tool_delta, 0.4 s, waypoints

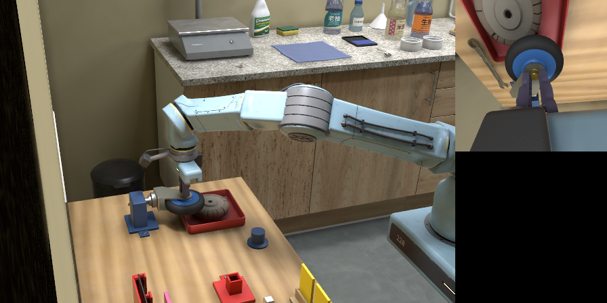R -98 696 1186, -1 100 0, 38 0 -92, 12. Base. Camera 795, 1 45 89, 100 -2 0

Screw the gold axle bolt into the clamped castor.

R503502500500500586488
